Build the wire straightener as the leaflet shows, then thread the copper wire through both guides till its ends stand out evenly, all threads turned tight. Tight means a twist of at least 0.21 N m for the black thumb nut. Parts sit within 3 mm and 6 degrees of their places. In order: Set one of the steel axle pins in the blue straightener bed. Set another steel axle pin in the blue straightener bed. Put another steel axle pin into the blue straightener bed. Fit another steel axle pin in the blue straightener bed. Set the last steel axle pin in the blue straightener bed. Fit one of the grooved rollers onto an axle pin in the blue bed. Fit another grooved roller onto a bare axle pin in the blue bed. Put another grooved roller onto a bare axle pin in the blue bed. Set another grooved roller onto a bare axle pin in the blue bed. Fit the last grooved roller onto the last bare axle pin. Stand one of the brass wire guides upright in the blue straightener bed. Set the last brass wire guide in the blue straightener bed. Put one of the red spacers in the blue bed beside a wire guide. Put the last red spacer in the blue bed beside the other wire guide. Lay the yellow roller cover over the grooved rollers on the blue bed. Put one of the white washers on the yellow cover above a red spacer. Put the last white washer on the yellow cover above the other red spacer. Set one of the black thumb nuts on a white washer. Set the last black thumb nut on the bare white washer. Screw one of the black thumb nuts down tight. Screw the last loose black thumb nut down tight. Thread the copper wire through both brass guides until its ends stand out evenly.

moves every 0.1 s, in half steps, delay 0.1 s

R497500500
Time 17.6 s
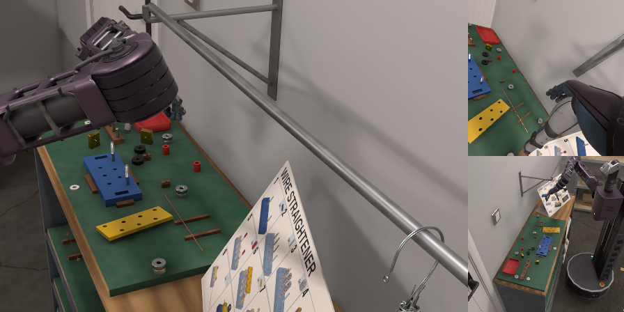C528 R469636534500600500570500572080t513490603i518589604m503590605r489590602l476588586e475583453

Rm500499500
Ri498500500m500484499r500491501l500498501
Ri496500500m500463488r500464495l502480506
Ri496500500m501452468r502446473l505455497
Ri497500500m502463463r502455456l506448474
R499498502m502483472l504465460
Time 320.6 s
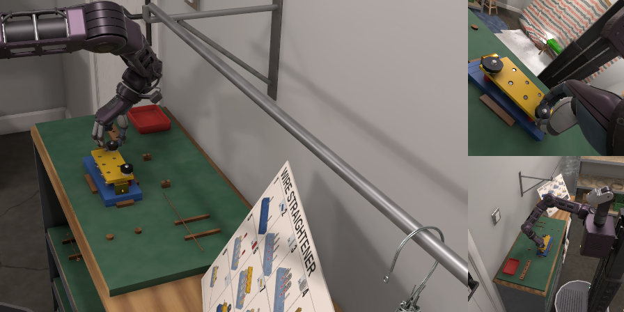C528 R436689611500600500402500480021t512523604i520558605m505556604r492534553l482533547e443607570

R497498500500622500500r500500498
R497498500500622500500r500500498l501500498
R497500500500622500500r500500498l500500498
R499500502501618498500t503516496i498491498m501493498r500500498
R499500502501610498500t503514496i498492498m501494498r500500498l500500498e485502413
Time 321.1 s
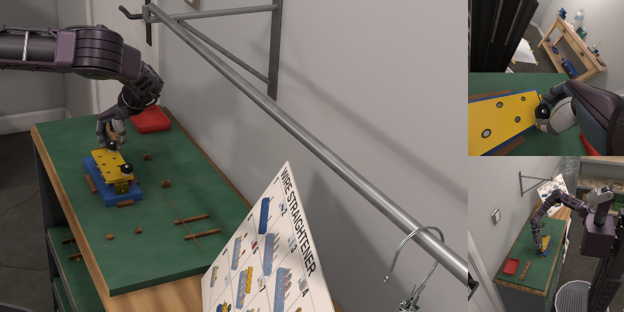C528 R436689611501600499426501567020t512523604i521557605m505555605r492534550l482533545e443608545

R499500502501600498500t503513497m500495499r500501498l500501499
R497500503502584501500t502511498i498494499m500496499l500501499
R497500503502560501500t502509498i498495499m500497499e500438521
R497498503500540500500t502509498r500501499l500501499e499452526
R496500502500530500500t502508498i499497499m500499499
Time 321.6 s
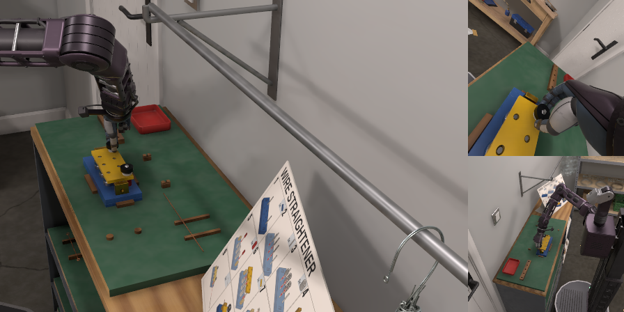C528 R436689611501600500481501598022t512521604i520556605m505555605r492535548l482534543e442599542

R493500502500530503500i500497499e497518476
R496500502502530501500t503508498r499501500
R499500502500532500500t505513497i500497499m500497499
R499500502498532499500t506517496i499495499m500495499
R496500502498550499500t506519495i499493498m500494498r500500499
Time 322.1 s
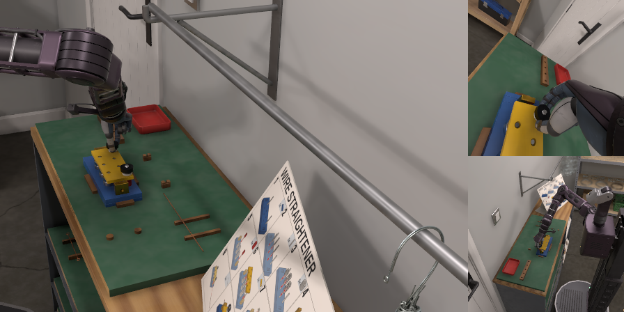C528 R436689611500600500506500600022t511521604i520556605m505555605r491536548l482535543e440609533

R496500502498582499500i499492498e488572474
R499500502498610499500t506517495i499493498
R499500504501622498500t506515496i499493498e506562539
R499498504503600497500t506514497i499494499m500495499r500501500
R499498504501554498500t506513497i499495499m500496499
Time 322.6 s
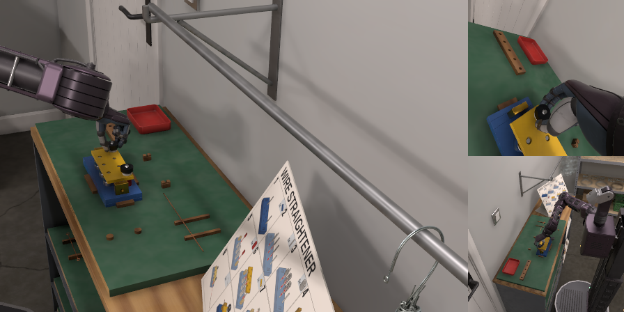C528 R436689611500600500577500563021t511521604i520556605m505555605r492536547l482535543e440624535

hold
Rt506512497i500496499m500497499
Rt506510498i500497499m500498499
Rt505507499i500498500m500499500
R499500504498498499500t501502500i500499500
R499500504498490499500t500499500i500501500m500501500
R499500504498452499500t500497500i499503500m500503500e495476475
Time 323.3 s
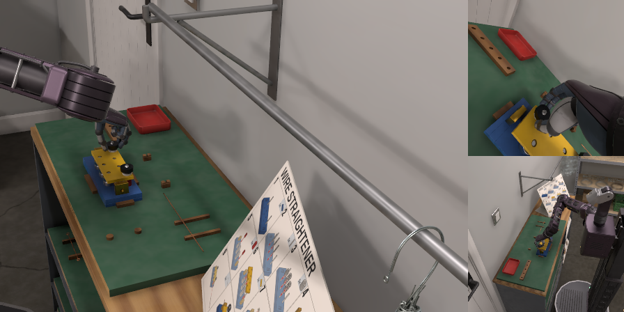C528 R436689611500600500580500560024t510519605i520556605m505556606r492536547l482535543e440625536

R499500502497410500500t501496500i499505500m500505500
R498500499499386502500
R497500497502384501500m500504500
R502498501503416500500t501500500i501501500r500500503l501498502
R502496504501452498500r500498505l500498504e511434536
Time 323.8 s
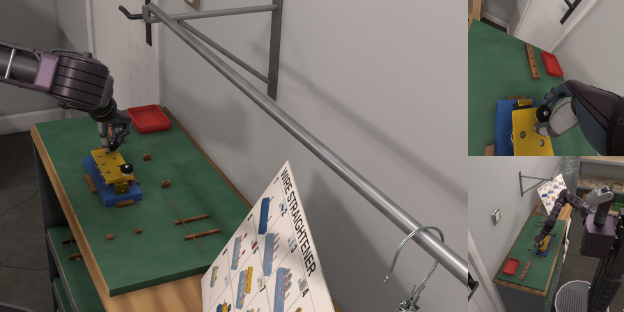C528 R435690611500600499515501599033t511516605i519561605m505561606r492536547l482535543e440611532

R500498503500470500500t501501500r500497504l500499503
R500498500499474502500r500498504l500500505
R498500499499476502500r500499504e504456541
R500500500498476499500r500501503e502474528
R499500502500478497500t501500500r500500502
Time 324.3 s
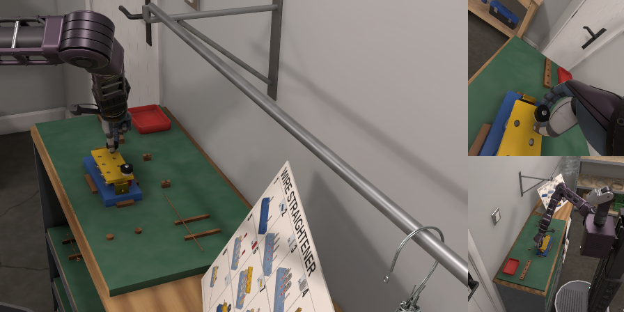C528 R436689611500600499489501599032t512517605i520561605m505562606r492534554l482533549e441599542

R500498503501476498500l500500501
R496500502500474500500
R496500499499464502500e496570456
R498500499498440499500
R498500499500416500500
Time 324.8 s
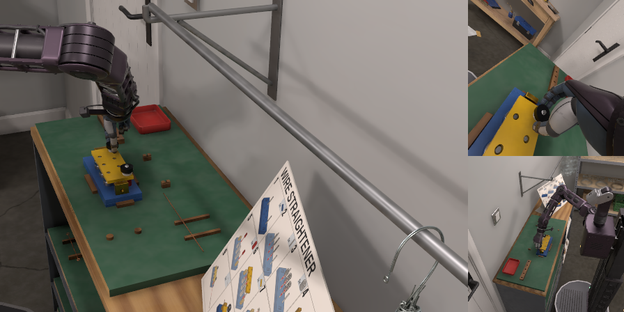C528 R436689611501600499464501593032t513517605i520561605m505562606r492534555l482533550e441611536

R499498502502398501500
R496498502502386501500e512530569
R496498502500380500500
R496500502500378500500e510494604
R497502500498378499500e505468616
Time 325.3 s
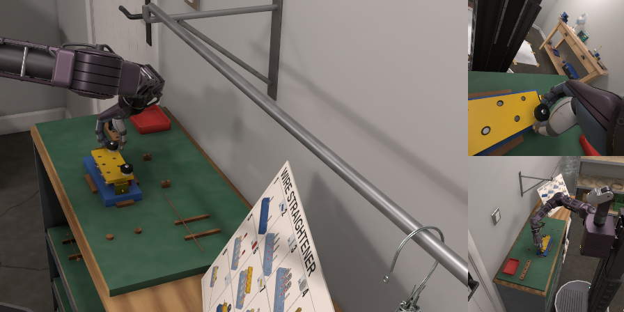C528 R436689611500600501404500528032t513517605i520561605m505562606r492534555l482533550e443618553

R500498500498380499500e499444623
R500498500500378497500
R501498498500382497500t500504500i500496500m500496500
R500498497498416499500t500506500i500494500m500494500e479450579
hold
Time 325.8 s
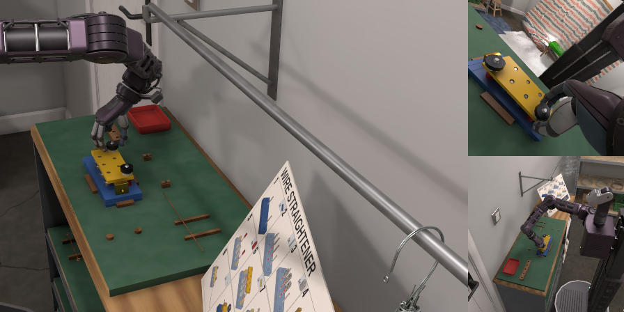C528 R436689612499600501426500433029t513518605i520560606m505561606r492534555l482533550e441606579

Rt500502499i500498499m500499499
R501500498500506497500t500507498i499496498m500498498r500500499l500500499
R500500500500540497500t501514496i499493498m500494497r500500497l501500498
R499498502500584500500t502517495i499491498m500492497e514506451
R499498502500612500500i499491498l501500498e518516418
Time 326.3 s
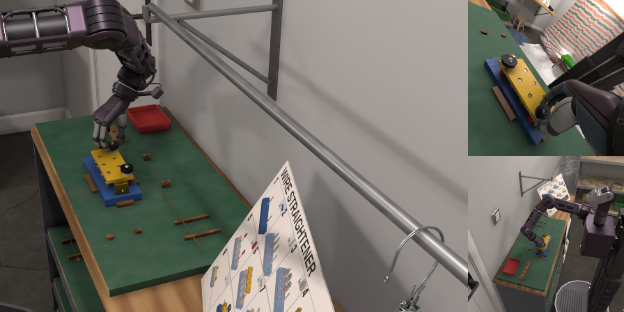C528 R436689611500600500420500440022t512523604i520558605m505557604r492534554l482533549e441606576

R497500500500620500500t503517495i498489497m499491497r500500498l500500498e518530391
R497500500500622500500t503516495r500500498
R497498500500620500500m500492498r500500498l500500498
R497498500500620500500r500500498
R499500502501620498500
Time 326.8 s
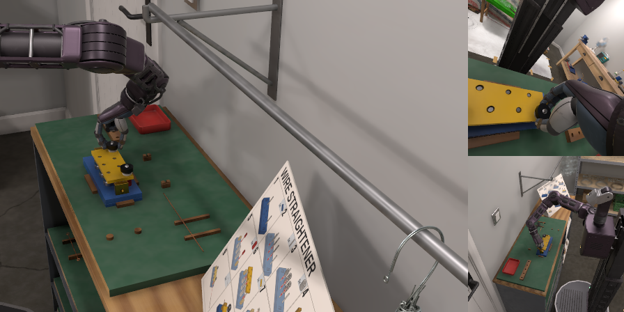C528 R436690611500600500412501547021t512523604i520557605m505556605r492533551l482533546e444609550

R499500502501612498500t503517495r500500498l500501498e486508406
R497500503500602500500e487502433
R497500503500590500500
R497500503502564501500t503516495i499491498m499495498r500501499l500501499
R500498503502544501500t503515496i499492498l500501499e499444528
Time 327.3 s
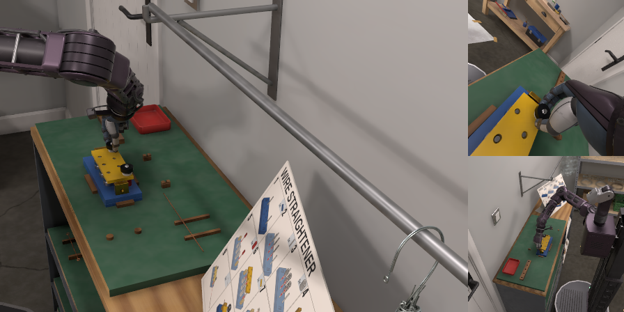C528 R436690611501600499470501595021t512522604i520557605m505556605r492533549l482534544e442603540

R497498503500532500500
R495500503500530500500t503515496m500496499r500501499e498508487
R496500505500530500500
R499500504500532500500
R499500502500532500500t506515496i499494499r499501499
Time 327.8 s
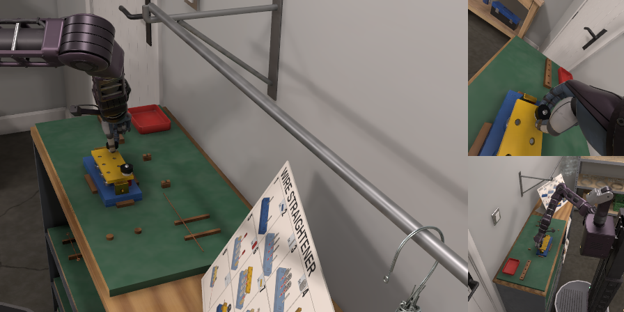C528 R436690611500600500497500600021t511521604i520556605m505555605r492535547l482535543e441606535

R497500503498544499500m500497499
R497502503497576500500e488572471
R500500503498606499500t506514497r500501500
R500500503501622498500t506513497i499495498e502568528
R500498503503608497500t505512497m501497499
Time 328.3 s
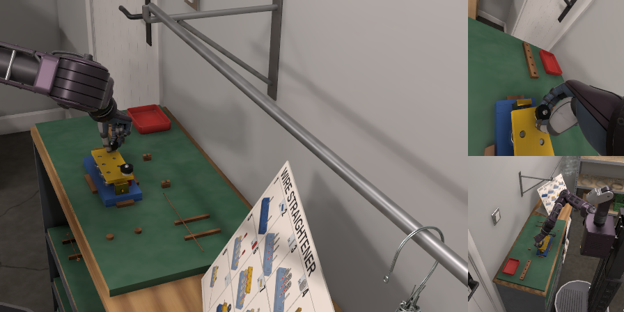C528 R436690611499600499554501584022t511521604i520556605m504556605r491536547l482535543e439622532

R500498503501564498500m501498499
Rt505514496i500494499m500497499
R500498503498504499500t506516496i500493499m500496499
Rt507517495i499493498m500495498e502494507
hold
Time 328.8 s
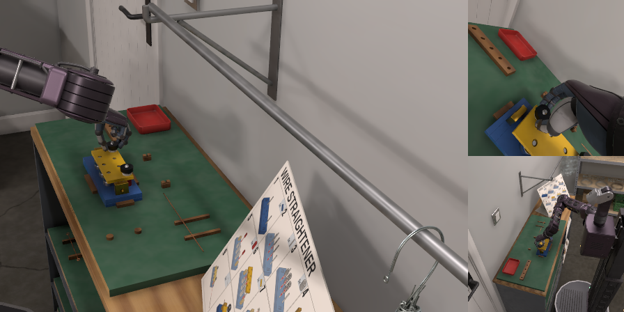C528 R436689611500600500582500558022t511522604i520556605m505556605r491536547l482535543e440625536

Rt507514496m500496498
Rt506512497i499495499m500497499
Rt502505499i500498500m500499500
R499500504498496499500t500499500i500501500m500501500
R499500504498468499500t500497500i500503500m500503500
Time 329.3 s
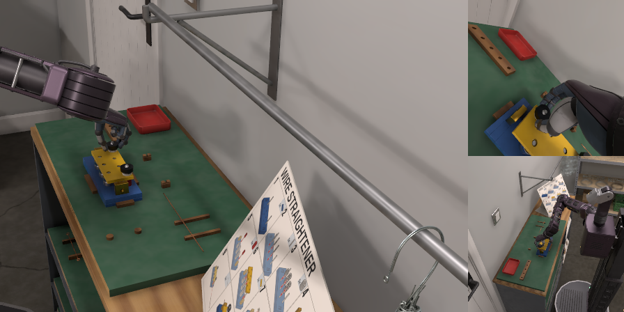C528 R436689611500600500581500558023t511521604i520557605m505556605r491536547l482535543e440624537

R500500503497436500500t501496500i500504500m500504500
R500500500499416502500m500503500
R500500500499410502500i500502500e497450473
R500500500500408500500i500501500m500501500r500499502l500499502
R499500502500412500500t501503500i500498500m500498500r500497507l501498506
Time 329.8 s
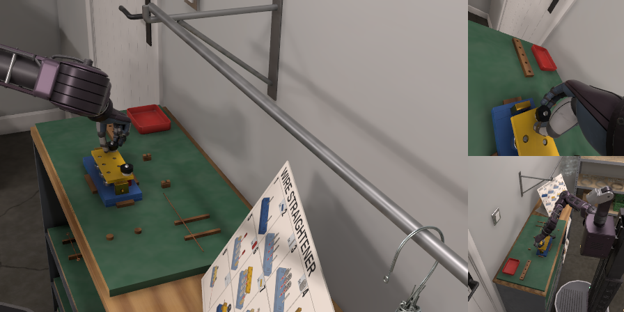C528 R436690611500600499534501594031t511517604i520561605m505560605r491536547l482535543e439615530

R500498503502438501500t501505500i500495500m500496500r500498508l501498507e509444526
R503496503m500496500
R500498500500496500500t501501500i500500499m501500500
R497498500501502498500t501506499i500499499m500499499e498510490
R496500502500526500500t501513497i499495498m500496498r500500498l500500498
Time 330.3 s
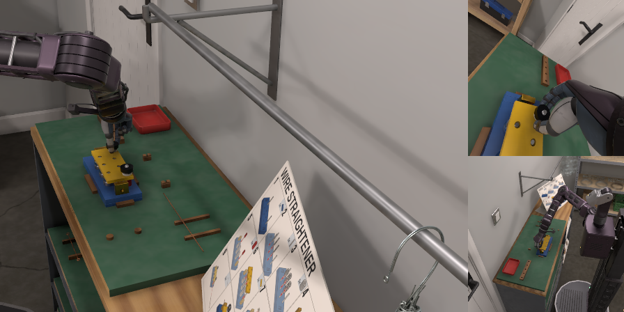C528 R436689611500600500500500600026t513519604i520558605m505558605r492534555l482533550e440608533

R496502502497560500500t502519494i499492498m499493497
R499500502498586499500
R500498503501594498500t505518495i499492498m500493498r500500498l501500498
R499498504503594497500r500500498e502548523
R499498504501594498500r500500498l501500498
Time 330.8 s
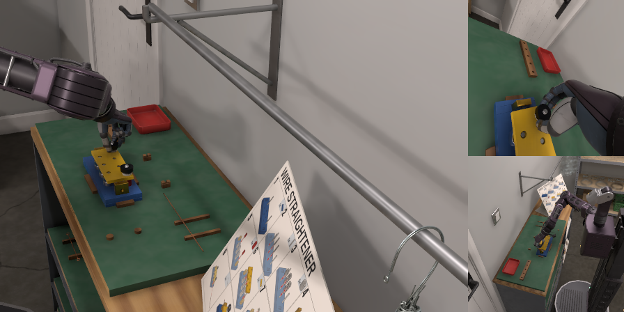C528 R436690611499600499554501584021t509522604i520556604m505556604r492534553l482533548e438624530

R499498504501568498500t507517495r500500498l500500498e510520543
R499498504501534498500
Rt511517495r500500498l500500498
hold
Rr500501498l500501498
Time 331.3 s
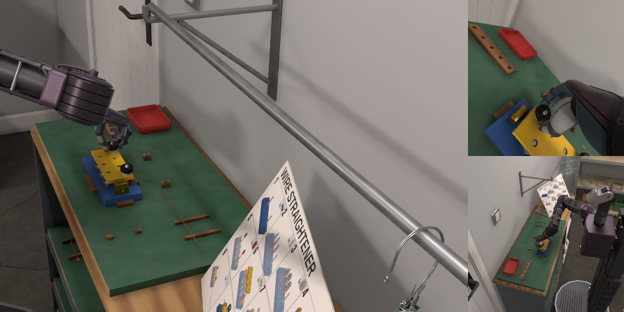C528 R436690611500600500581500558020t507522603i520555604m505556604r492534550l482533545e439627536

Rt508511498i499495499m500496499r500500499l500500499
R499498504500500500500t502503500i500499500m500499500r500500501l500500501
R499498504500496500500t500499500i500502500m500502500
Rt500497500i500504500m500504500
R499498502500496500500t501497500i500504500
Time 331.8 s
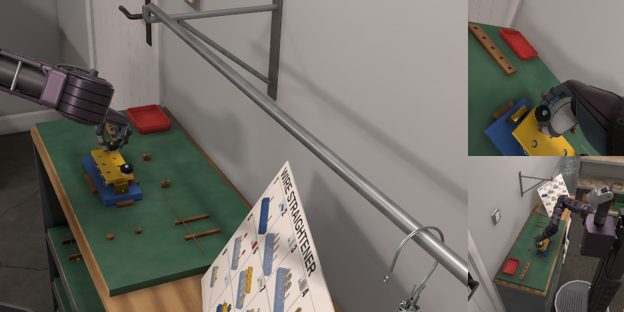C528 R436690611500600500580500560025t506519604i520557604m505557604r492534550l482533545e439626536

Ri500502500
hold
hold
R497498500498466499500t500499500
R494496500498432499500t502499500i500501500m500501500r500500502l500500501
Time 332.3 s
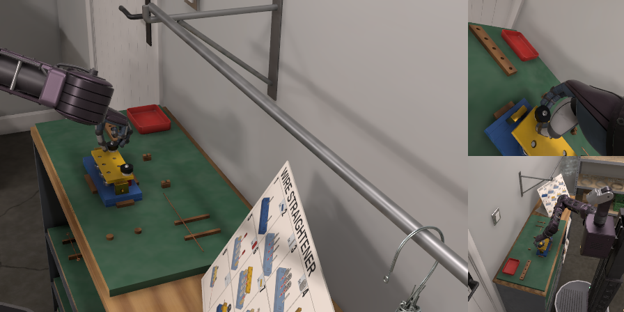C528 R436689611500600499575501566029t508517604i520559604m506560604r492534550l482533545e439625534

R494496498501412498500t504499501i500502501r500499502
R496498499503416500500t505505501i500497501m500496501r500500505l500500505e497450473
R497498500502446501500i500497501m500496501
Rt502506500i500495500
Ri500495500m499500500
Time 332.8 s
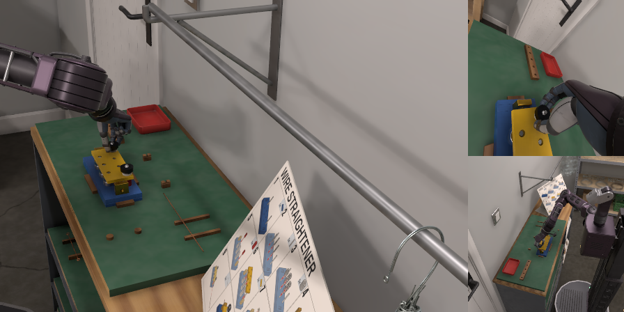C528 R435689611500600500531500595024t512520605i520557606m506558606r492534555l482533550e438617529

R499500502500502500500t501513496i499494498m499494497r500500499l501500499
R499500502500504500500t503525491i498489496m499488495r500500498l501500498
R499500502500508500500t503526490i498489496m500487495
R500498500498526499500t502523492m500488496r500500498l500500498
R502498501500544500500t503525491i498489497m500487496r500500498l500500498
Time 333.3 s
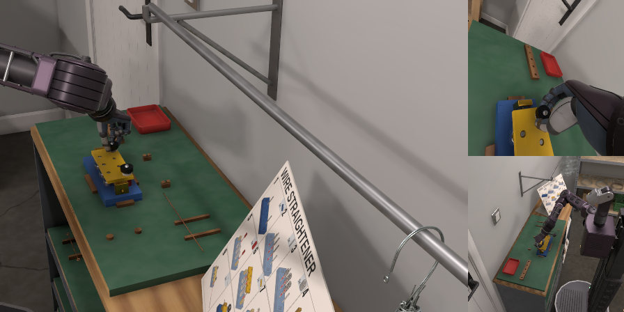C528 R435689611500600500538500592020t512523604i520555605m505557605r492534553l482533548e438618529

R502498501501556498500t504527489i498487496m499485494r500500498
R503498500501560498500t506531487i498486495m499483493r500500498l500500498
R504500498498562499500t508532486m499482492r500500498
R504498498498558499500t508531486i497487495r500500498l500501498
R505498497498538499500t510530487i497489496m499483492r500500498
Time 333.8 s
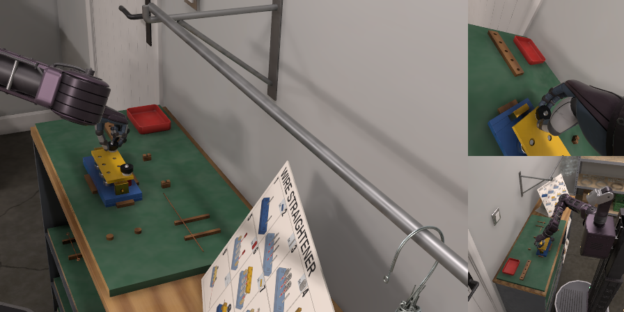C528 R435689611500600500577500564019t507523604i521553605m506558605r492534550l482533546e439626534

Rt510528488m499483493r500500498l500501498
Rt511527489i497490496m499484493r500501498
Rt511526490i497490497l500501498
Rt511525491m499485494
Rt506513497i498495499m500492498l500500499
R503498497500500500500t499500500i500499500m501500500r500499501l500499501
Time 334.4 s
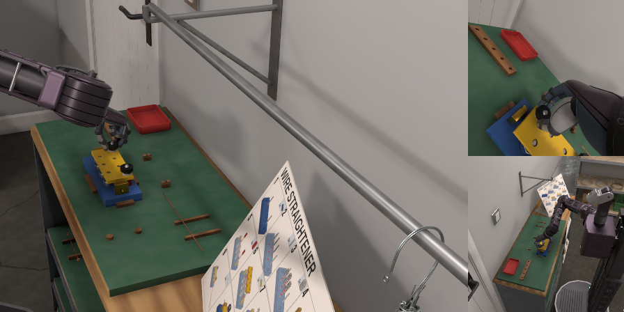C528 R435689611500600500581500559020t508523604i522554605m505558605r492535548l482535543e439627535

R504498498500498500500t499498500i500502500m500502500
R501500498500496500500t500496500i500504500m500504500
R500500500498472499500t501494500i499506500m500506500r500500501l500500501e499482483
R495500503498432499500t504494500i498506500m500503500r500500502l500500501
R495500503499402502500t504497500i498504500r500501504l501499504
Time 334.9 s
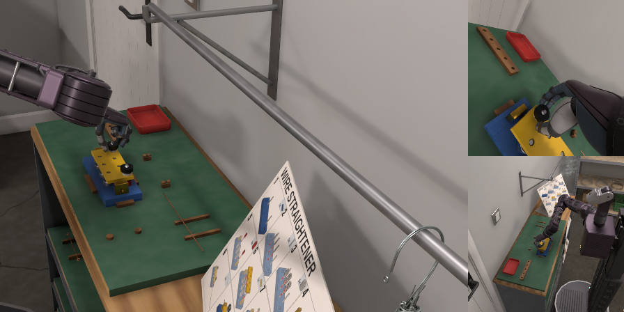C528 R436689611501600499566500575033t509517604i522561605m506563606r492534549l482534544e439624531

R494500500499390502500t503500500m500499500r500500504e500436479
R499498502502410501500t502506500i499494500m500494500r499500505l501499505
R500496503503454500500i499495500
Rt501505500i499495500m500494500l500500502
R497498500500502500500t500499500i500494500m500494500r500500501
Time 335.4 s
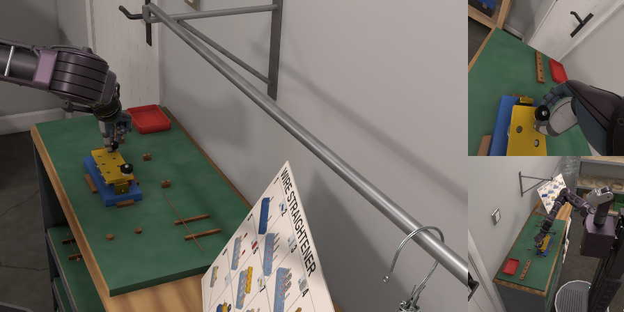C528 R436689611500600500514500599026t512519604i520557605m506558606r491534555l482533550e439614529

Rt501506499i500497499m500497498
R497500500500504500500t502517495i499492497m499492496r500500498l500500498
R497500500500514500500t503528490i498488496m499488494
R497500500500536500500i498488496m499488495l501500498
R499498502500552500500t504522493i499490497m500490496r500500498l501500498
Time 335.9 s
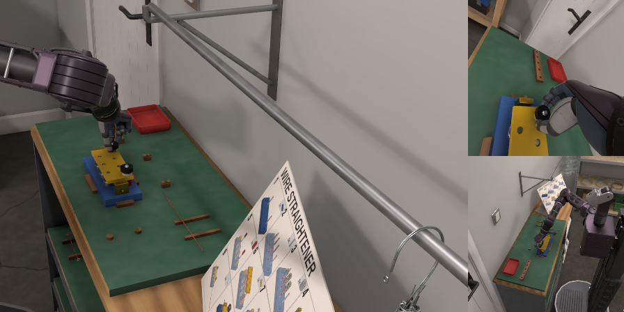C528 R436689611500600500525500597021t510522604i520555605m505556605r491534554l482533548e438617528

R502498501500558500500r500500498
R503498503501560498500t508524491i498488496m500487495r500500498l500500498e501528514
R502498501501560498500t510527489i497487495m499486494r500500498l500500498
R502498501500548500500t512530487i497486495m498485493r500500498
R502498501500526500500t514530487r500500498l500500498
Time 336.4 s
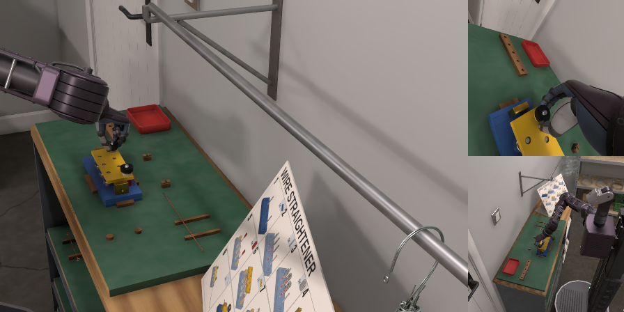C528 R436689611500600500567500574019t505523603i521554604m506556605r492533551l482533546e438624531

R500498500498510499500t515530487r500500498
Rt516530487r500501498l500501498
hold
R502498501500500500500t513523493i497489497m501489496
R500498503500498500500t504508498i498496499m501497499r500499500l500500501
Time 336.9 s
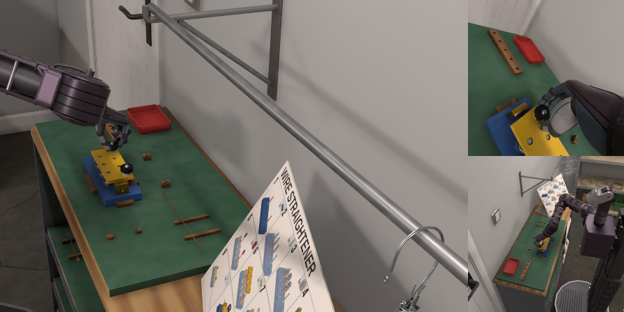C528 R436689611501600500570500572019t506523603i522555605m503555604r492534548l482534543e438625532

R499498502500496500500t499499500i500501500m500502501r500499501
R499498502500496500500t499497499i500503499m500504500l500499501
R499498502499488502500t499496500i500504500m499506500
R496500502497454500500t504495500i499506500m501507500r500500503l501499502
R493502502497416500500t506496501m501503500l501500503e498456477
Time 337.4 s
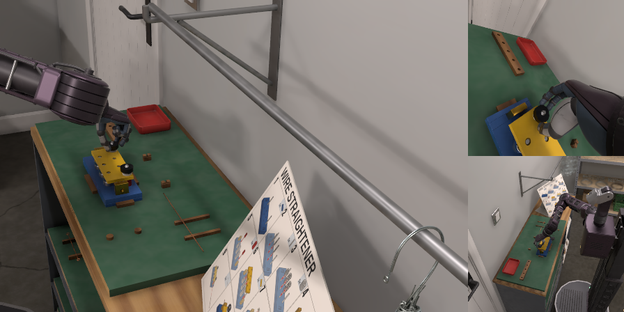C528 R436689611500600499559500581029t505518603i522559605m503561605r492533550l482533545e438623530

R494500500500402500500t506498501i499503500l501500503
R496498502502406501500t504500501m501499500r500500502e514418520
R499498502502430501500t503505501i499491501m501491501r500501504l500500503
R503496503503464500500
Rt501505500i499495500m500496500e500494503
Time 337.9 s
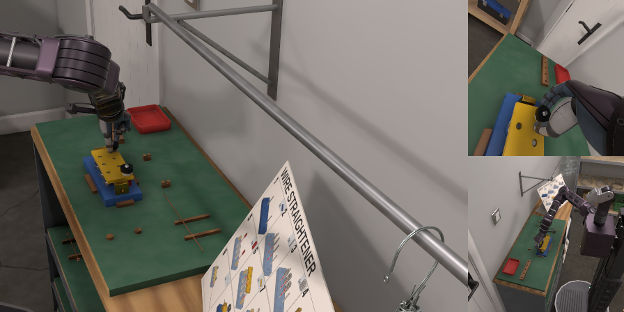C528 R436689611500600500497500600025t512519605i520556606m506557606r492534555l482533549e440607534

R498498499500500500500t500501499i500498499m500499499
R498500499498502499500t501513497i499493498m499494497r500500499l500500499
R499498502498504499500t502524492i498486496m499487495r500500497l500500498e498518487
R496500502500514500500t503532487i497481493m499482492
R497500500500532500500l501500498
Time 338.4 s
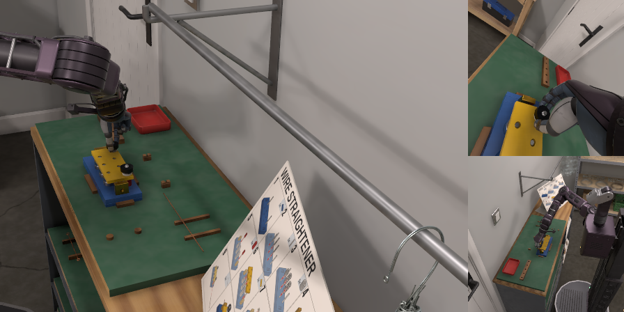C528 R436689611500600500501500600021t512521604i520554605m505556605r492534553l482533548e439611531

R500500500500550500500t504532486m500483492r500500498l501501498
R503500500500558500500t506532487i497484494m499482492r500500498
R503500500500562500500t508531487i497485494r500500498l500500498
R506498500498562499500t511530488i497486495r500500498l500500498
R506498500501552498500t512527490m501485493r500500498
